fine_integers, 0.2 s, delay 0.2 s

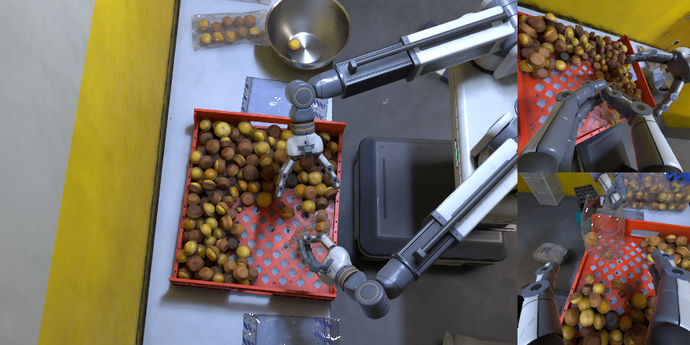R 548 245 206, -14 78 -61, 98 20 2, 126, tips 0 -75 145, 12 74 146, -12 75 146. L 548 389 220, 56 -62 -55, -36 -78 52, 0, tips 0 3 146, 12 -4 148, -12 -4 148. Camera 661 725 1664, 1 -33 -94, -100 -5 1
54777,24452,20557,-14700,-18165,-7528,12610,0,-7506,14527,1152,7422,14643,-1151,7457,14623,54849,38899,21979,23015,-1978,9035,0,0,299,14608,1151,-418,14800,-1152,-445,14802

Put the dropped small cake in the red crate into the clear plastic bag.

54382,26657,15969,-13819,-16282,-8853,12610,0,-7443,14597,1151,7412,14651,-1152,7447,14630,54857,38923,21965,23009,-1976,9039,0,0,-735,14124,1151,579,14309,-1151,569,14334
